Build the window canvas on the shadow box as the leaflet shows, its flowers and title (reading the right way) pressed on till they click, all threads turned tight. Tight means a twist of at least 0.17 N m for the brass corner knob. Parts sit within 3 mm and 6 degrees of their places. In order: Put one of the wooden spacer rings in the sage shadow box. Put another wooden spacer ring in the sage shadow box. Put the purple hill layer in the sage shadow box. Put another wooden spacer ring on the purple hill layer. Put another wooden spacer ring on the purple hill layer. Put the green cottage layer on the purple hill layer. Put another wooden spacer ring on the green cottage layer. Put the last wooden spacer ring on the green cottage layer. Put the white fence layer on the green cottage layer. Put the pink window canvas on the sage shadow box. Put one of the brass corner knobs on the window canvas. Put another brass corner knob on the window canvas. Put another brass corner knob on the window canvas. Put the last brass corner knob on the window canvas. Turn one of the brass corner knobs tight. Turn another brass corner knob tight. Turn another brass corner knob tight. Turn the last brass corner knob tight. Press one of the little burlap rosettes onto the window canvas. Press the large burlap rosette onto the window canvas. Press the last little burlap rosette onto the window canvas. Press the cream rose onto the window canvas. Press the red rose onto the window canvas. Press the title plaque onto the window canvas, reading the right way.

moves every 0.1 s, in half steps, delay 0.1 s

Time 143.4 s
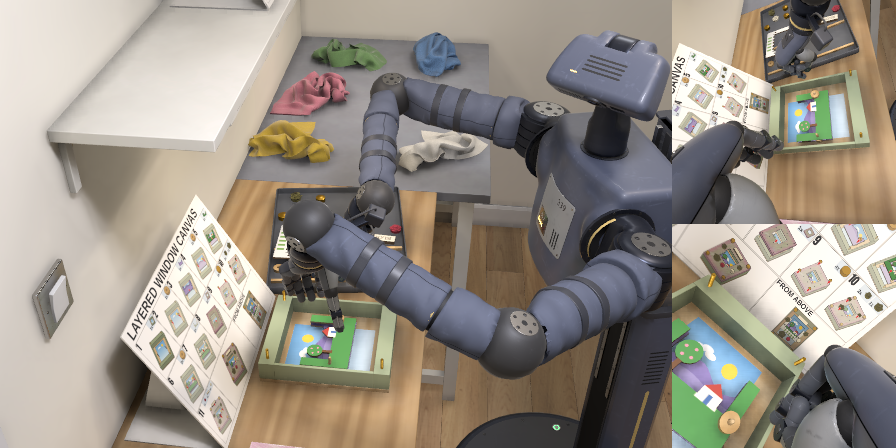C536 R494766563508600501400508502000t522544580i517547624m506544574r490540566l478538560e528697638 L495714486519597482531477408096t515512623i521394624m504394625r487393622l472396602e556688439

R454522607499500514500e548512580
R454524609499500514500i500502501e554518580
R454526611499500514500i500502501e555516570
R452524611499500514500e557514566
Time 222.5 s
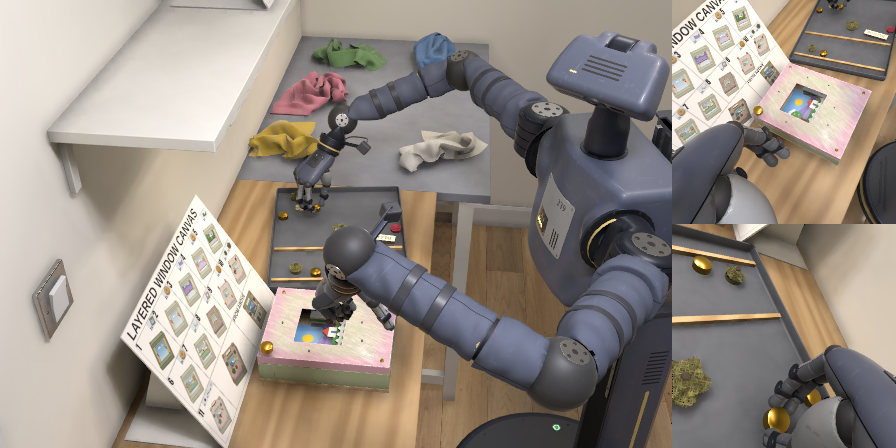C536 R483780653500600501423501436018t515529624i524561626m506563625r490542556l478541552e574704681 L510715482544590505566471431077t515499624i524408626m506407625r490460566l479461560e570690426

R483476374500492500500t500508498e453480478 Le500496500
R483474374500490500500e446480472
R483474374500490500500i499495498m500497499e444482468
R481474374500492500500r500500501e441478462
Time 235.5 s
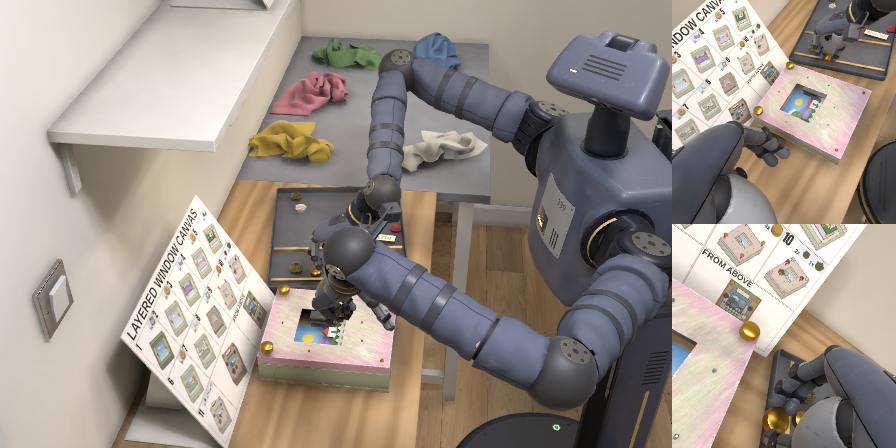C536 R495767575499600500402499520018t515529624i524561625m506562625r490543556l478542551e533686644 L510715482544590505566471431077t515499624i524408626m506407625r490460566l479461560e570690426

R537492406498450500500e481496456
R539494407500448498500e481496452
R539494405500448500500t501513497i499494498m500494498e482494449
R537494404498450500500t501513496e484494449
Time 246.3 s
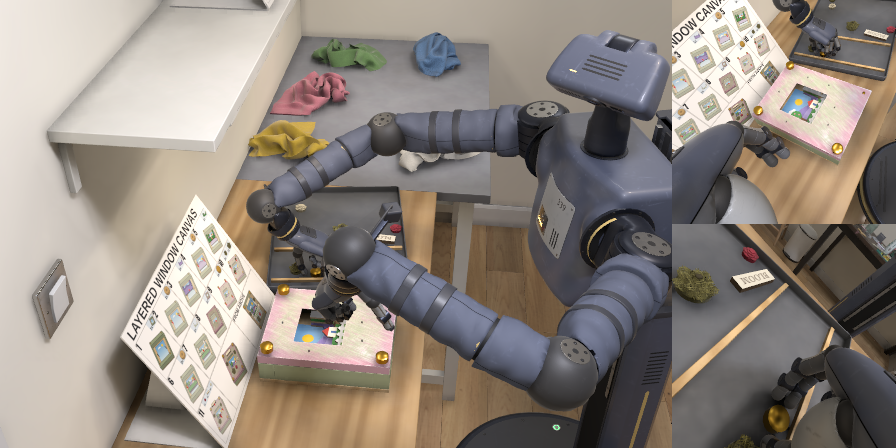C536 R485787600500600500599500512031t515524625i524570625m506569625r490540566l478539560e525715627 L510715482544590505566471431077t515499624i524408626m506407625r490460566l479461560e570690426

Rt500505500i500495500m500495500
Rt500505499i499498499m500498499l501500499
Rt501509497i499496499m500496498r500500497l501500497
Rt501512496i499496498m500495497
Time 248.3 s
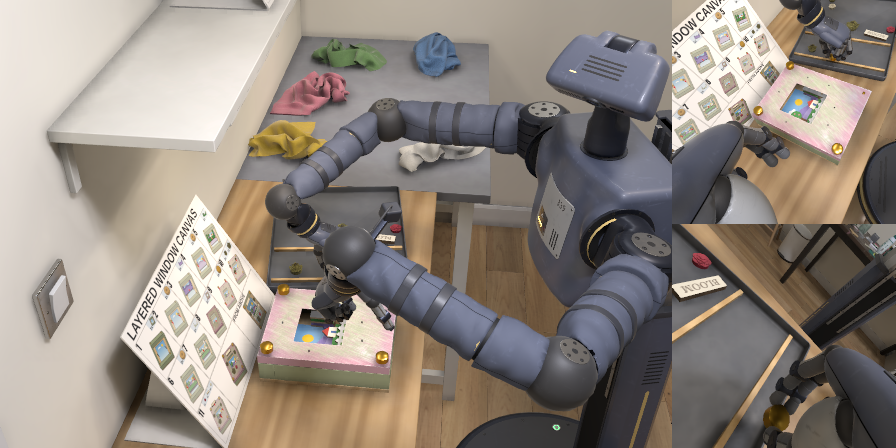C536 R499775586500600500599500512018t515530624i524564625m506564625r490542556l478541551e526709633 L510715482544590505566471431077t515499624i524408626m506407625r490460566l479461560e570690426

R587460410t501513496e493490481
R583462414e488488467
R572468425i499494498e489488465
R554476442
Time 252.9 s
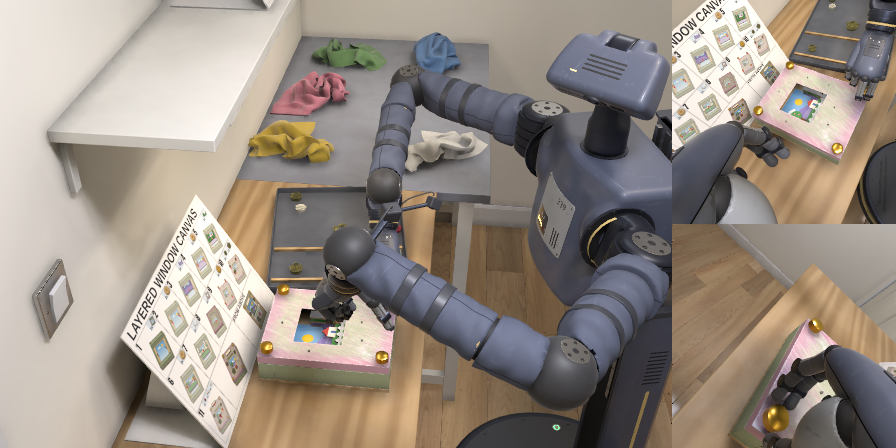C536 R525770558500600500495500400029t514525624i524569625m506569625r490541560l478541555e541702658 L510715482544590505566471431077t515499624i524408626m506407625r490460566l479461560e570689426

R502472500r500499505l500499504
R500470500l500500503
R500470500
R500472500r500500501
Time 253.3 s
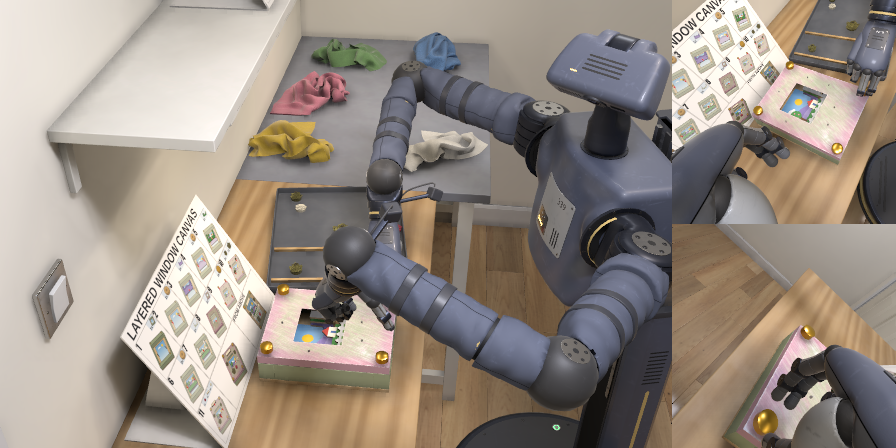C536 R525764558500600500495500400030t515525624i524569625m506569625r490540565l478539559e541699658 L510715482544590505566471431077t515499624i524408626m506407625r490460566l479461560e570689426

R500482500e502486502
hold
hold
hold
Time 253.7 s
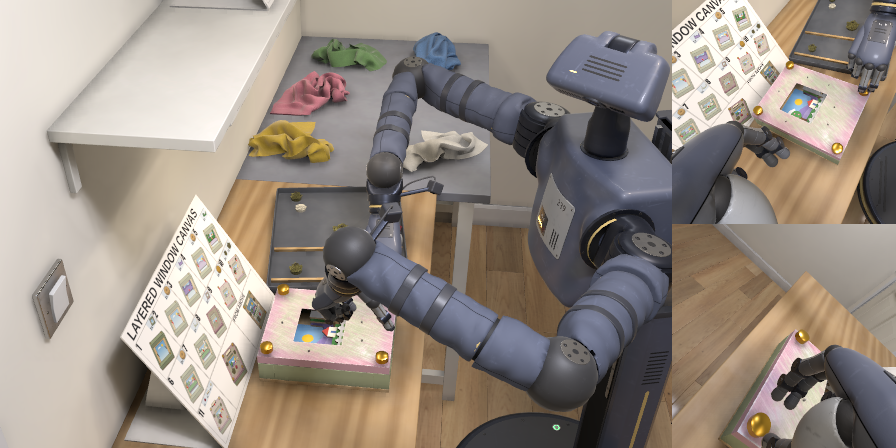C536 R525761558500600500495500400030t515525624i524569625m506569625r490540566l478539559e542697658 L510715482544590505567471431077t515499624i524408626m506407625r490460566l479461560e570690426

B501500500
B510500499
B524500497
B538500495
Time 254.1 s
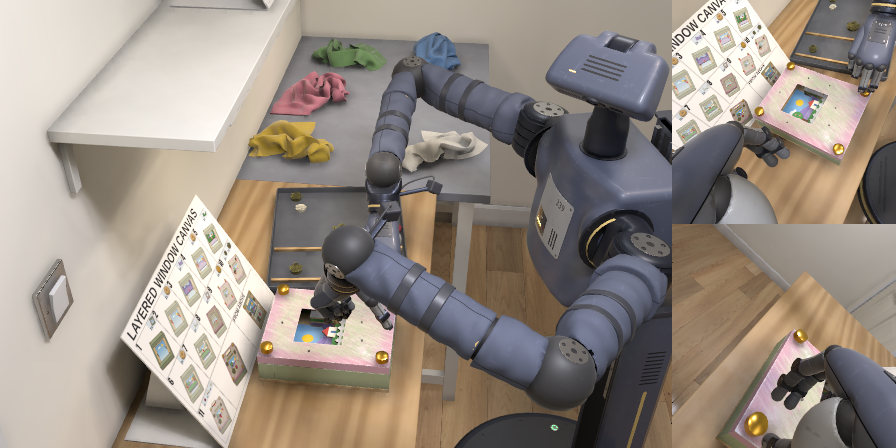C536 R523760558500600500495500400030t515525624i524569625m506569625r490540566l478539559e540697658 L508714482544590505567472431077t515499624i524408626m506407625r490460566l479461560e568690426

B543500495
B538500495
B524500496
hold
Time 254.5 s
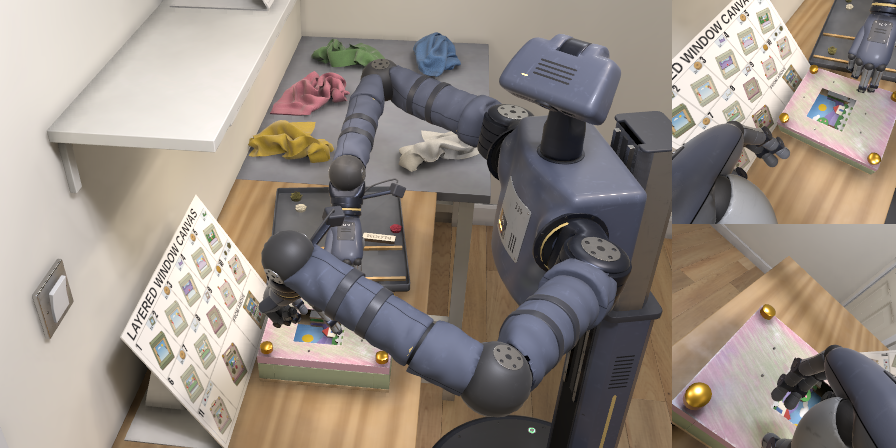C536 R504761558501600500493500400030t515525624i524569625m506569625r490540566l478539559e526697657 L488716482545589505565471430077t515499624i524408626m506407625r490460566l479461560e551690425

hold
hold
hold
hold
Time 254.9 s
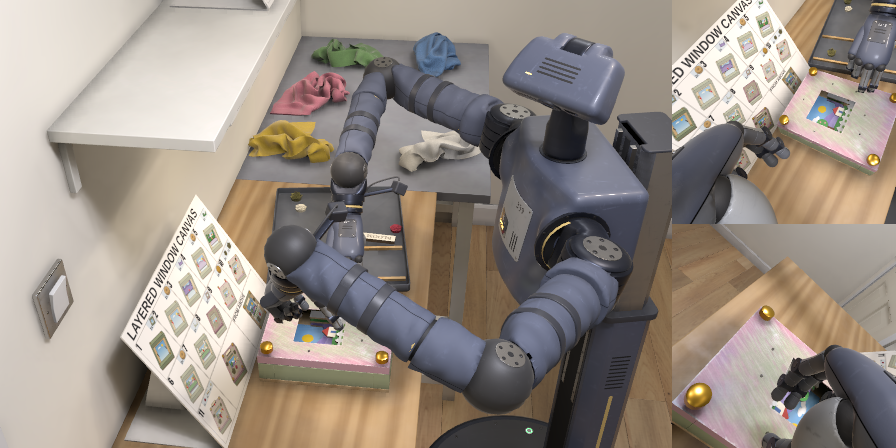C536 R506760558500600500493500400030t515525624i524569625m506569625r490540566l478539559e524697658 L491714482544590505565472430077t515499624i524408626m506407625r490460566l479461560e548690425

hold
hold
hold
hold
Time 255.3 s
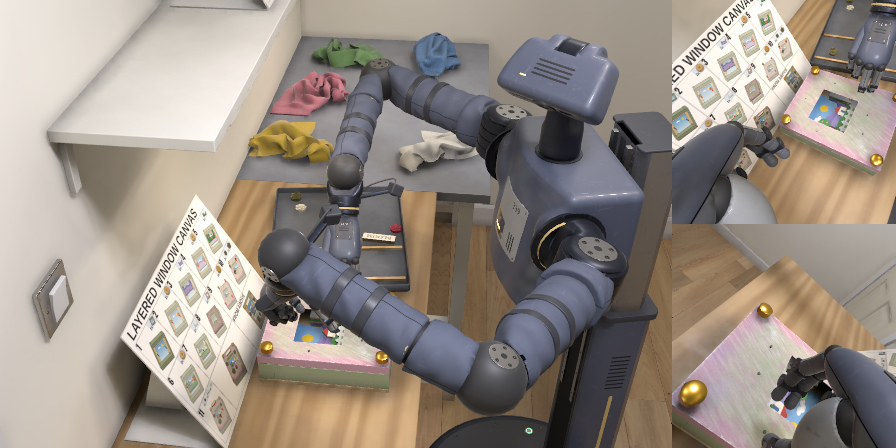C536 R505761558500600500493500400030t515525624i524569625m506569625r490540566l478539559e524697657 L489715482544589505565471430077t515499624i524408626m506407625r490460566l479461560e548690425

hold
R492494501500494500500 L498502506500504502500t500497500i500503500m500503500
R486488503500486500500 L501504514502508506500t500495500i500504500m500505500
R471494508500470500500 L506526531503514514500i500504500m500505500
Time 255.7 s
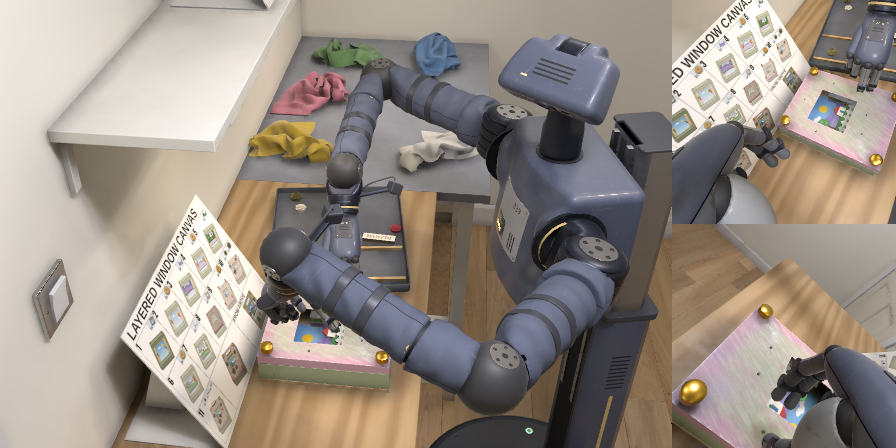C536 R504760558500600500496500400030t515525624i524569625m506569625r490540566l478539559e524697657 L489715483543590504564472429074t515498624i524409626m506409625r490460566l479461560e548690425

R455504511500456500500 L507554543506522521500t500495500i500505500m500505500
R443510512500446500500 L506572551508528523500t500495500i500505500m500505500
R439512510500440500500 L506578555510530525500i500505500m500505500
R439512512500438500500 L510580557512530525500t500496500i500505500m500505500e504538494
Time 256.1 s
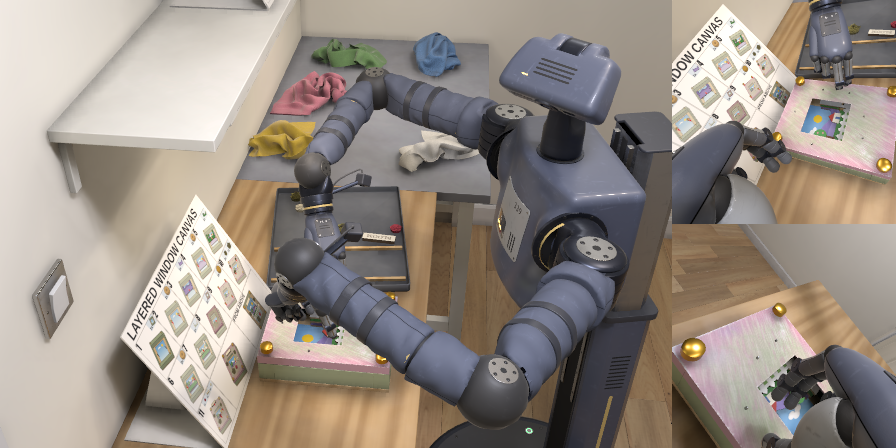C536 R494761560500600500529500404030t515525624i524569625m506569625r490540566l478539559e520701654 L490727492530595502554485417062t515492624i524415625m506415625r490460566l479461560e548695424

R439510514500438500500e459516435 L510580555514530525500t500496500i500505500m500505500
R439510514500438500500e459508429 L510578555514530523500t500496500i500505500m500505500e502526498
R437510511500438502500 L508580555516530521500t500496500i500505500m500505500e496554506
R439512512502440502500 L508580555518530521500t500496500i500505500m500505500e495566508
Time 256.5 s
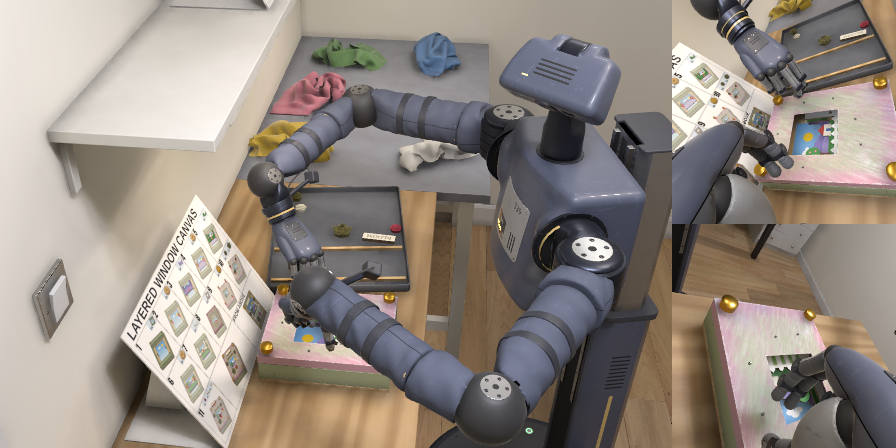C536 R481763563501600500568499427030t515525624i524569625m506569625r490540566l478539559e512705641 L491744504514599506535501406051t516487624i524421626m506422625r490460566l479461560e548703423

R443510512502446502500 L508582555520530522500t500496500i500505500m500505500
R457508509502456500500 L506576551521528520500t500496500i500506500m500505500
R469504508502468502500 L506572549519526515500t500496500i500506500m500505500
R484504505502484502500 L505558540515522513500t499496500i500506500m500505500
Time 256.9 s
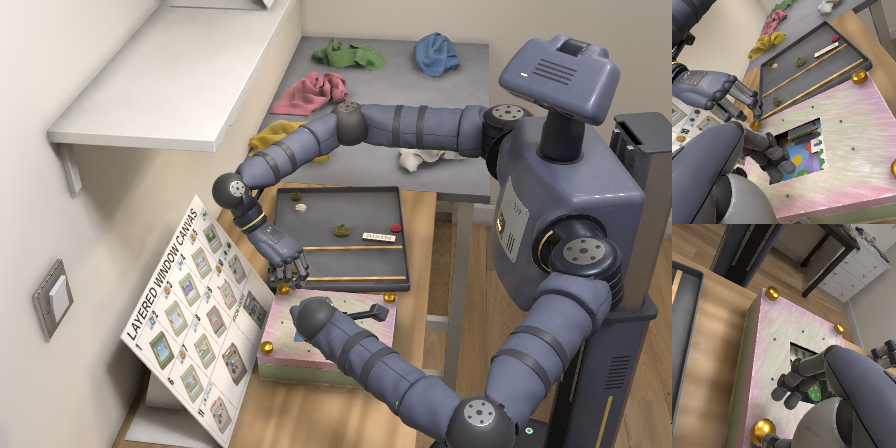C536 R471765565501600500590499456030t515525624i524569625m506569625r490540566l478539559e505707624 L492761516503598519513519403040t515483624i524428626m506428625r490460566l479461560e547717426

L504542528511516509500t499495500i500506500m500505500
L503520514506508504500t500495500i500506500m500505500
L502506504t500495500i500506500m500505500
Lt500495500i500506500m500505500
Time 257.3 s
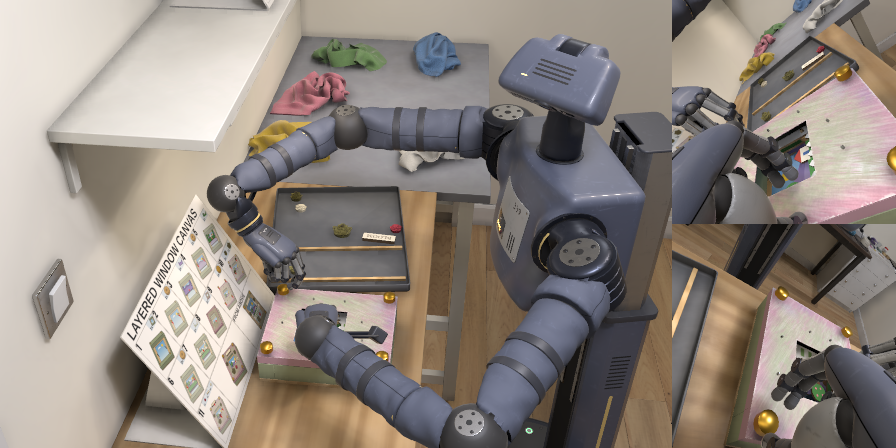C536 R469765566500600500592500460030t515525624i524569625m506569625r490540566l478539559e504707621 L493769521500597525502526403027t515477624i524436626m506434625r490460566l479461560e546725429

Lt500495500i500506500m500505500
Lt500495500i500505500m500505500
Lt500495500m500505500
Lt500495500m500504500
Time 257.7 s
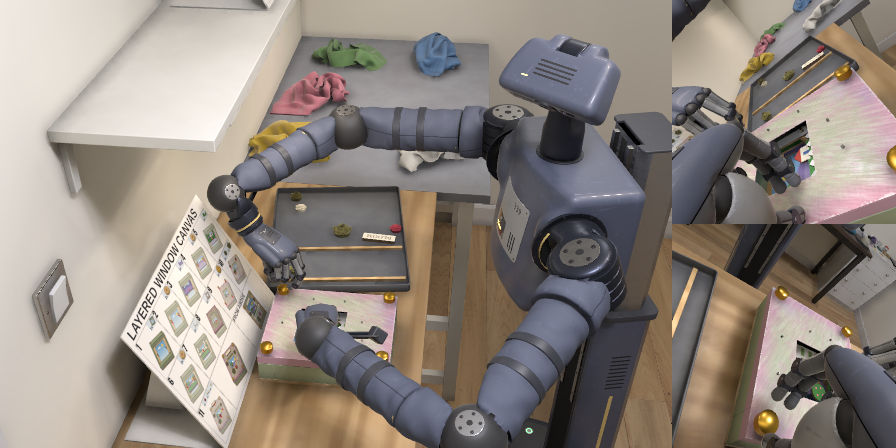C536 R469765566500600500592500460030t515525624i524569625m506569625r490540566l478539559e504707621 L493769521500597525502525403015t515471625i524443626m506440626r490460566l479461560e546725429

Lt500495500
Lt500494500
Lt500497499i499501499m500501499
Lt501491497i499505498m500504498r500500499l500499498
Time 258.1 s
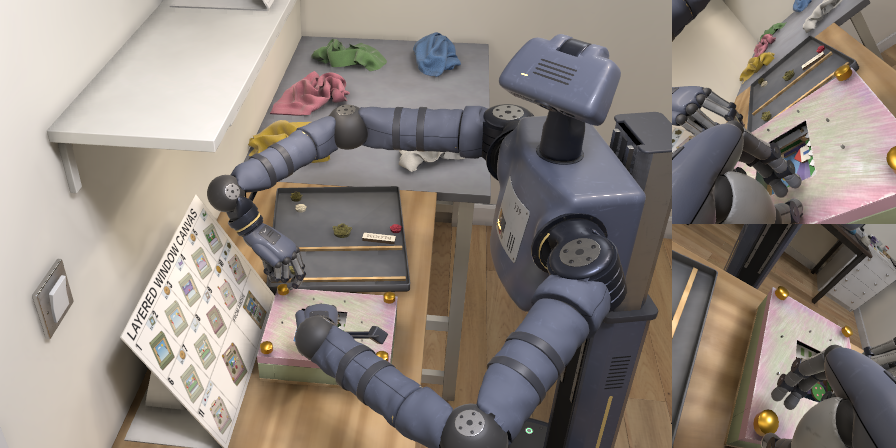C536 R469765566500600500592500460030t515525624i524569625m506569625r490540566l478539559e504707621 L493769521500597525502525403006t515465625i524444626m506444626r490460566l479461560e546725429

Lt500498500i499500500m500499500r500500501l500499500
Li500498501m500499501r500500501
Lr500500501l500500501
R500500502
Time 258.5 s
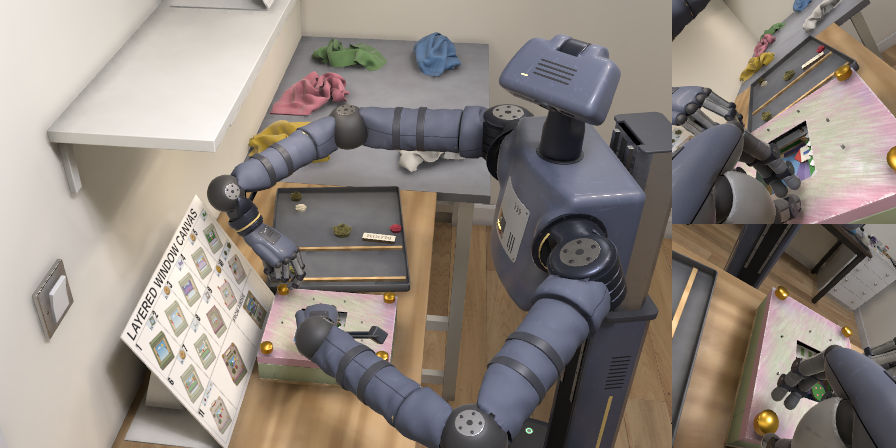C536 R469765566500600500592500460030t515525624i524569625m506569625r490540566l478539559e504707621 L493769521500597525502525403003t515462624i523444625m506444625r490460567l479460559e546725429

L500500502
hold
R500500500
hold
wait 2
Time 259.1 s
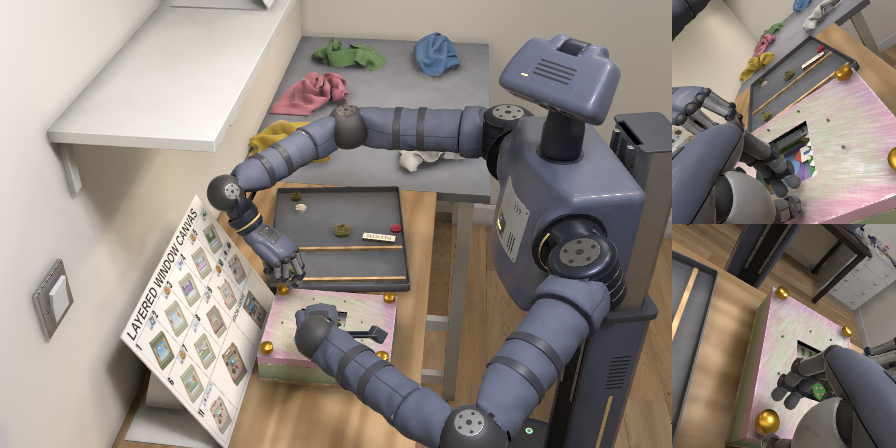C536 R469765566500600500592500460030t515525624i524569625m506569625r490540566l478539559e504707621 L493769521500597525502525403004t515463624i523443626m506444626r490460567l478461560e546725429

Re502518500
Re502532500
Re504536500 L500500500
Re502530498
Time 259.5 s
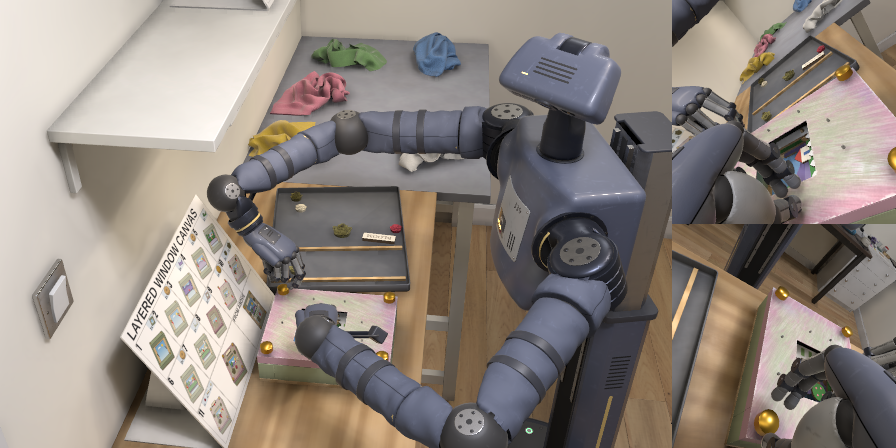C536 R469765566500600500592500460030t515525624i524569625m506569625r490540566l478539559e505710621 L493769521500597525502525403004t515463624i523443626m506444626r490460567l478461560e546725429

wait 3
R500500500
hold
hold
R500504500 L500504500
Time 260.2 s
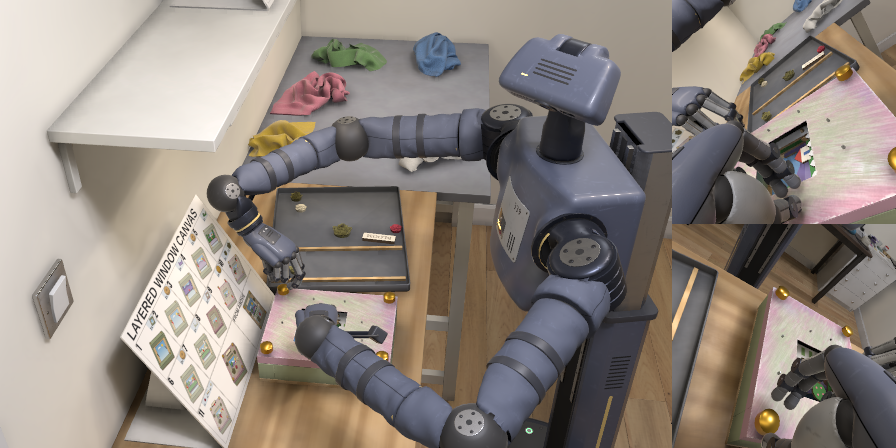C536 R469765566500600500592500460030t515525624i524569625m506569625r490540566l478539559e505714621 L493769521500597525502525403004t515463624i523443626m506444626r490460567l478461560e546725429

R502512498500498500500 L502512500
R502518498 L502516500
R500520498 L502518500502500500500
R500516500 L502520500
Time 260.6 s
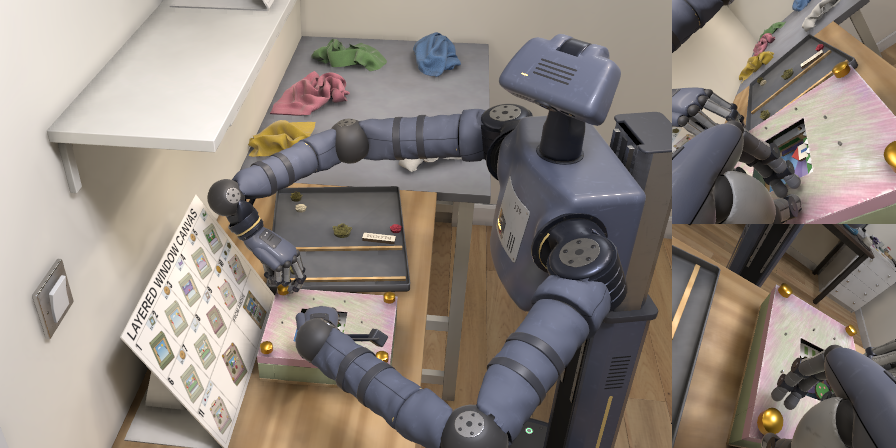C536 R470768566500600500592500460030t515525624i524569625m506569625r490540566l478539559e505715620 L493770521499597526502526403003t516462624i523443626m506444626r490460567l478461560e546726429

R500514500 L502528500
L502528502t499503501
Lt499505502
R496502502 L504526506t499507503
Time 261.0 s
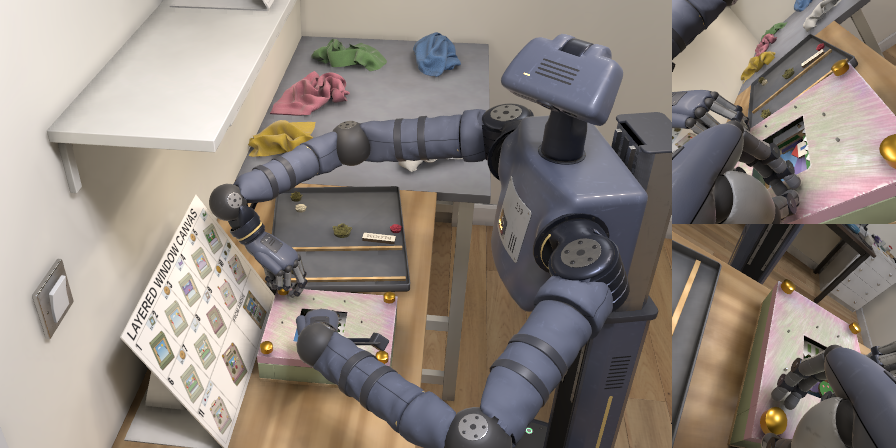C536 R470770565500600500592500461030t515525624i524569625m506569625r490540566l478539559e505716620 L493771520498596526503526404000t516457623i523443626m506444626r490460567l478461560e547727429

Lt499509503
Lt499511503
Lt499512503
R496502502 Lt499513503
R494502502 Lt499514504
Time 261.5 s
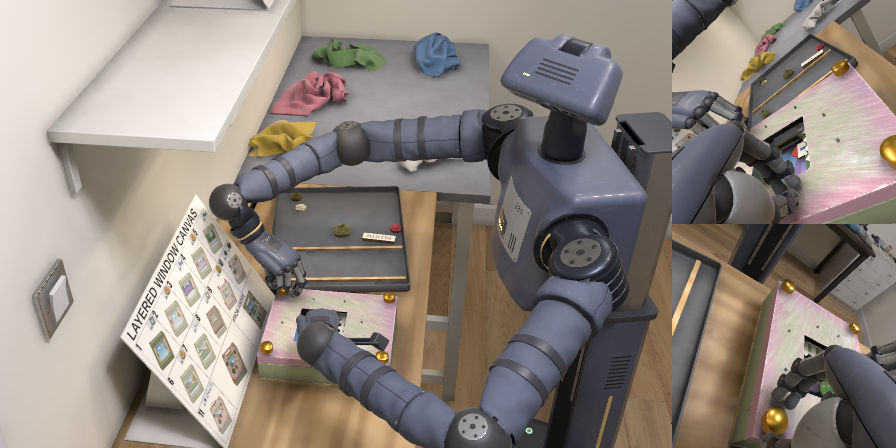C536 R470770565500600500592500460030t515525624i524569625m506569625r490540566l478539559e505717620 L493771520498596526503527404000t515457623i523443626m506444626r490460567l478461560e547727429

R494502502 L502526504t499515504
Lt499516504
Lt499517504
Lt498518504
Rt500505500i500496500m500495500 Lt498518504
Lt498519504
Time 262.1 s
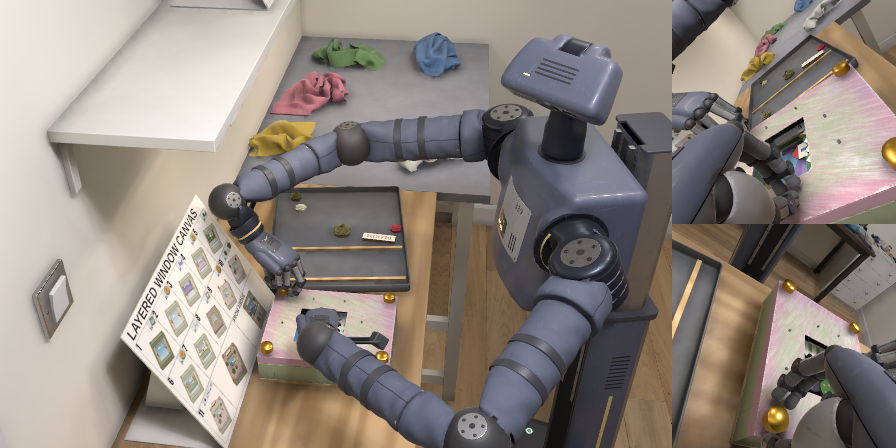C536 R470770566500600500592500460030t515525624i524569625m506569625r490540566l478539559e505716620 L493771521499596527503527404000t516458623i523443626m506444626r490460567l478461560e547727429

R496504500498502500500i500496500m500495500 Lt498520504
Rt500499500i500496500m500496500 Lt498520504
R498502500500502500500t500503499i499499500m500499499 Lt498521504
R496502500502504500500t501508498i499498499m500498499r500500498l501500498 Lt498521504
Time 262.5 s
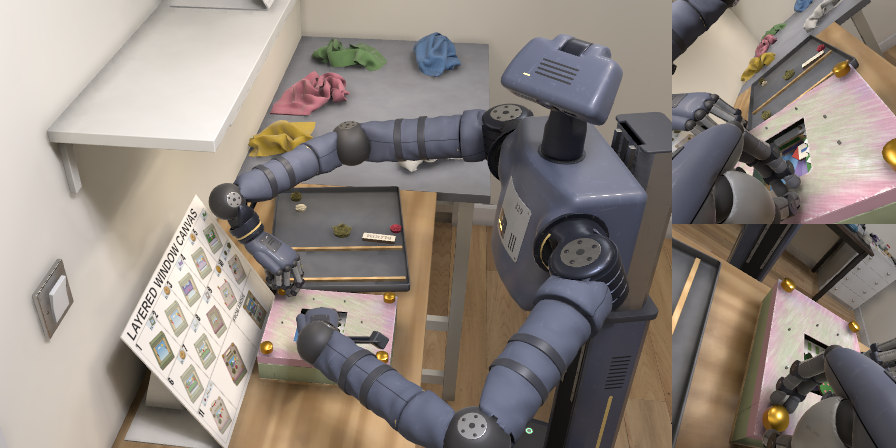C536 R469770566500600499592500460021t515528624i524564625m506564625r490540566l478539559e505717620 L493771521499596527503527404001t515459624i523443626m506444626r490460567l478461560e546727429

R496502502500514498500t501507498i499500499m500499499r500500497 Lt498522504
R496502500500542498500t501505499i500499500l501500497 Lt498522503
R496502500500572500500t501505499i500498500m500498499r500500497 Lt498523503
R498502502500590500500t501507499i500497499m500497499r500500497l500500498
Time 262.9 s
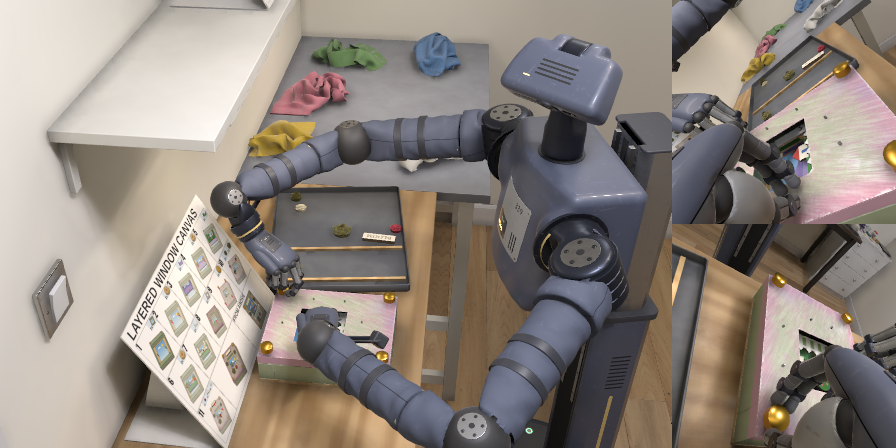C536 R469770566500600500585500447020t514529624i523564625m507564625r490540563l479539557e506718623 L493770521499596527503527404001t515460624i523443626m506444626r490460567l478461560e546727429

R498502502498596500500t502508499i500496499r500500497l500500498 Lt498523503
R496502500498596500500t502509498m499496499r500500497l500500498e542502585 L502530498t498523503
R496502500498594500500t503509498i499496499m499495499l500501498 Lt498524504
R498502500498590500500t503509497i499495498r500501497l500501498 Lt498524504
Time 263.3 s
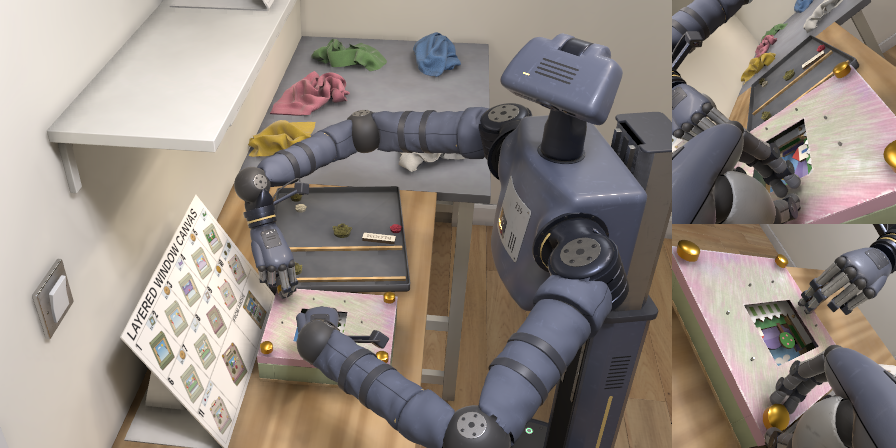C536 R469770566500600501533501406019t514530624i524564625m506564625r490540560l479539554e514720641 L493770521499596527503527404003t515461623i523443626m506444626r490460567l478461560e546727429

R498502500498584500500t502510497i499493498m500494498l500501498
R496502498500576500500e523476540
R496500498500570500500r499501499l500501499
R496500498500564500500 Lt499523503
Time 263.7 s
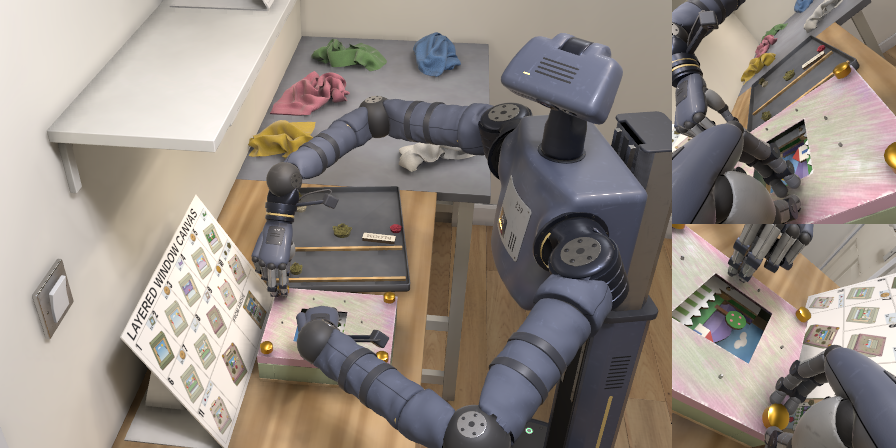C536 R469770566500600500472500404018t514531624i524564625m506563625r491541557l478541552e521717652 L493770522498596527503527404003t515462624i523443626m506444626r490460567l478461560e546727429

R496502500498562500500
R496502500498564500500i498494499r500501499
R496502500500568500500
R496502498502576498500
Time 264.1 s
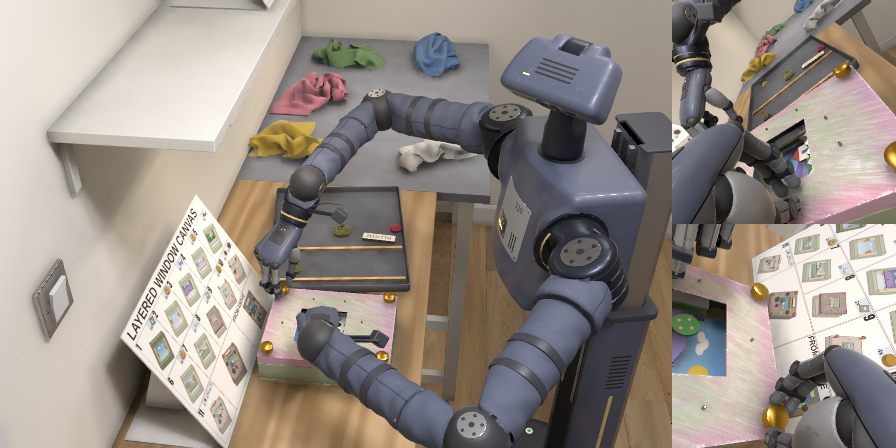C536 R469770566500600500432500427018t515530624i524564625m506563625r490542556l478541551e523715655 L493770522498596527502527404003t515462623i523443626m506444626r490460567l478461560e546727429

R496502498500584498500 Lt499522504
R496502498500592500500
R496502500500594500500
R494502500500590500500e463516431
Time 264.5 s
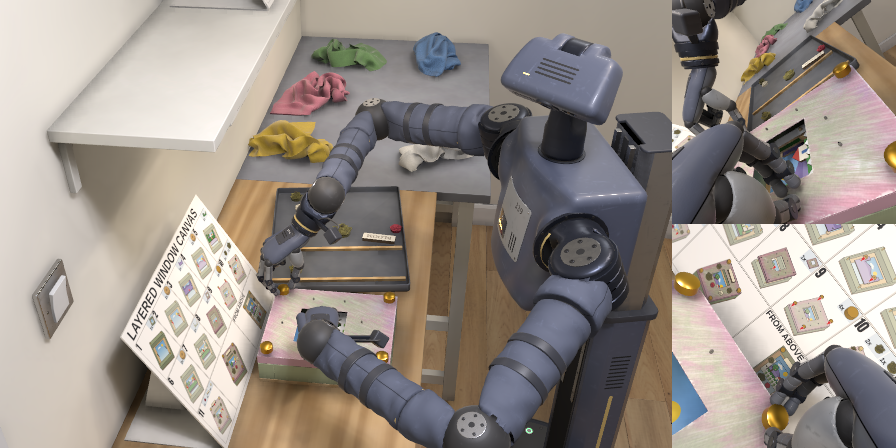C536 R470770566500600500402500478018t515530624i523564625m506562625r490542556l478541551e519719649 L493770522498596527503527404003t515462624i523443626m506444626r490460567l478461560e546727429

R494502500502578500500
R496502500502546498500m500497499r500501500
R496502500502516498500
hold
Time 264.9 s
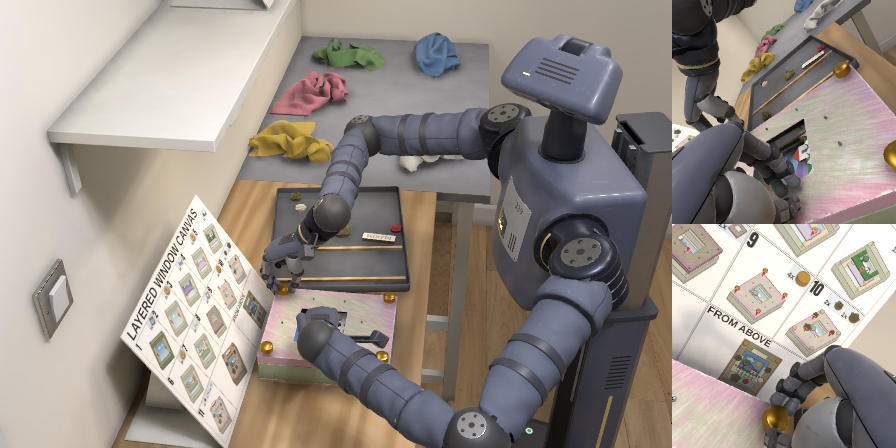C536 R470770566499600500405500530018t514529624i523563625m506562625r490543556l478541551e513723638 L493770521498596527503527404002t515461624i523443626m506444626r490460567l478461560e546727429

hold
Rt502508498i500496499m500498499
Rt500502500i500499500m500499500
R496500500500496500500t500499500i500501500m500501500
R496500500500488500500t500498500i499502500m500502500
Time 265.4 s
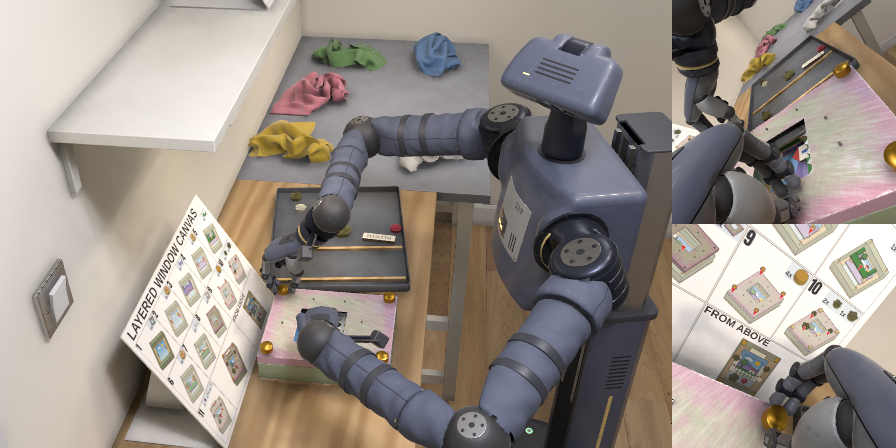C536 R470770566500600500405500531019t515529624i524563625m506562625r490543556l478541551e513723637 L493770521498596527503527404003t515461624i523443626m506444626r490460567l478461560e546727429

R496500500500458498500t500497500i500504500m500504500
R496500500500428498500t500496500i500505500m500506500e526478556 Lt499523504
R496500500500410500500t500496500i500505500m500506500r500500503l500499504
R498502500498404500500t500498500i500503500r500498506l500499503
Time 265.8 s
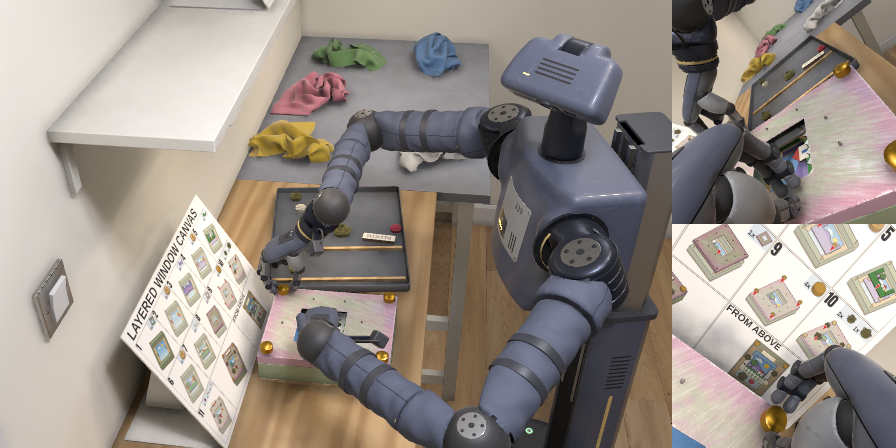C536 R469770566500600501400500502027t514525624i523567626m506566625r490543556l478541551e516720644 L493770521498596527502527404002t515461624i523443626m506444626r490460567l478461560e546727429

R498504500498408500500r500499504l501497504
R496502498498416500500t501500500r500498505l501499504
R496502498498424500500r500498504l501499504 Lt500522503
R494502498498430500500
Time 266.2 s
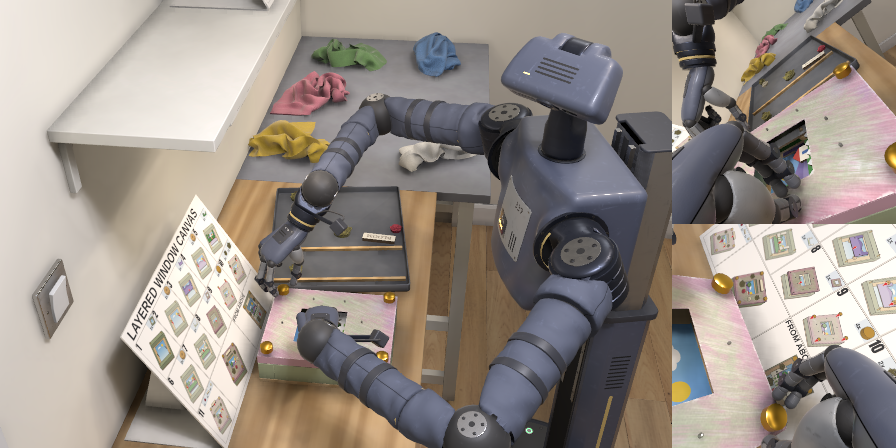C536 R470770566500600501420500441032t514523624i523570626m506570625r490541562l479539556e522717654 L493770522498596527503527404003t515462625i523443626m506444626r490460567l478461560e546726429

R494502498500436498500r500500502l500500502e496490498
R496502498500438498500 Lt499523503
R496502498498436500500 Lt499523502
R498502500498432500500 Lt499523502
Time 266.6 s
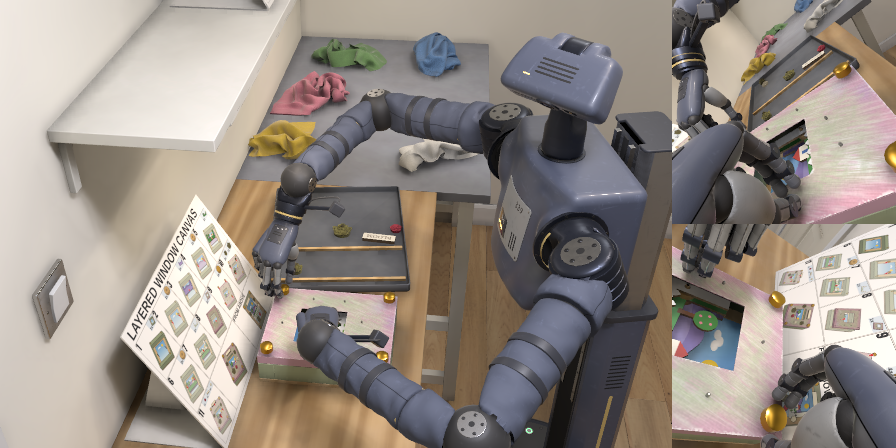C536 R469769566500600501457501410032t515523624i523570626m506570625r490540566l479539559e522715654 L493770521498596527503527404002t515461624i523443626m506444626r490460567l478461560e546726429

R496502500500424500500
R496504498500418500500
R496502496500414500500e462506439
R498502498502410500500 Lt499521504
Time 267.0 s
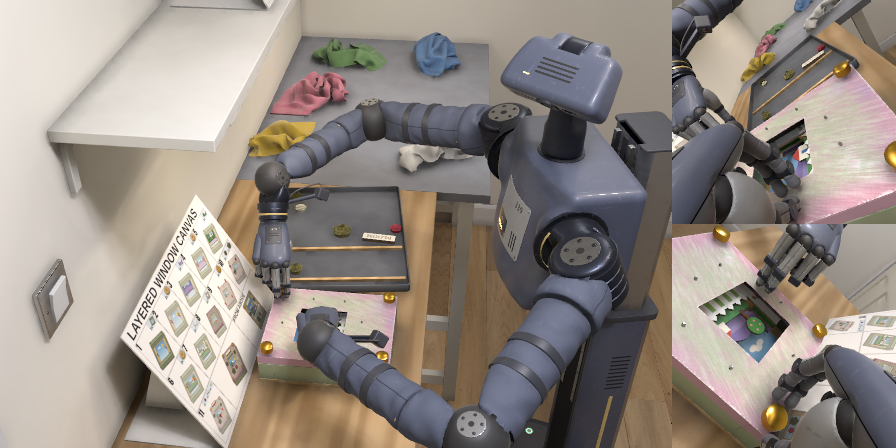C536 R469770566500600500509500400032t515523624i523570626m506570625r490540566l479539560e517718647 L493771522498596527503527404003t515462623i523443626m506444626r490460567l478461560e546726430

R496502500502406500500
R496504498500404500500
R496506498500408500500e466490411 Lt499521505
R498506498502418500500
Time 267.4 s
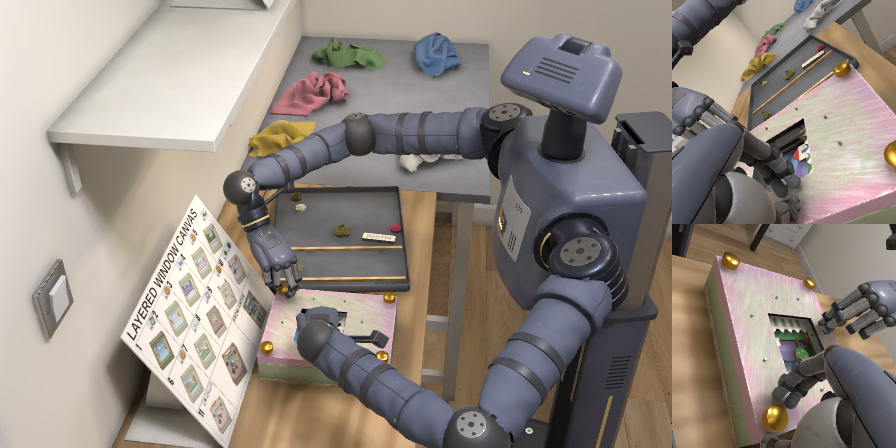C536 R469770566500600499570499429032t515523624i523570626m506570625r490540566l479539560e509719631 L493771522498596527503527404003t515462623i523443626m506444626r490460567l478461560e546727430

R498504500504450500500
hold
R494502504502498500500
hold
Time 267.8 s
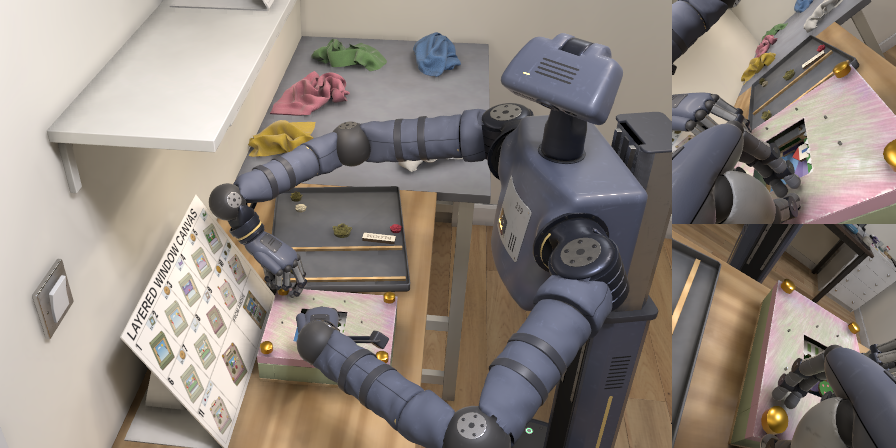C536 R470770566500600500592500460032t515523624i523570626m506570625r490540566l479539560e505717620 L493770521498596527503527404002t515461624i523443626m506444626r490460567l478461560e546726429

R496502498
Rt500504500i500495500m500496500
R496504500t500505500i500494500
Ri500494500m500495500
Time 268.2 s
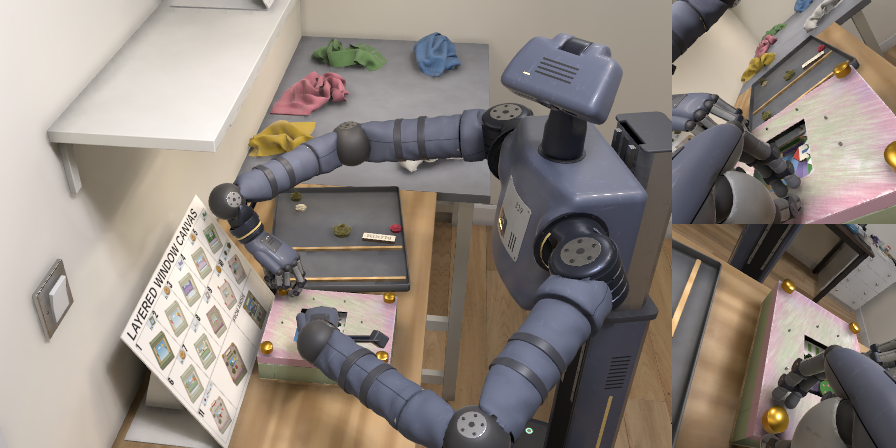C536 R470770566500600500592500460030t515524624i523569626m506570625r490540566l479539560e505717620 L493770521498596527503527404002t515461624i523443626m506444626r490460567l478461560e546726429

R496504500t500504500i500495500m500495500
Rt500504500m500495500 Lt499522503
R496502498500502500500t499500500i500498500m501500500
Rt500504499i500497499m500499499l500500499
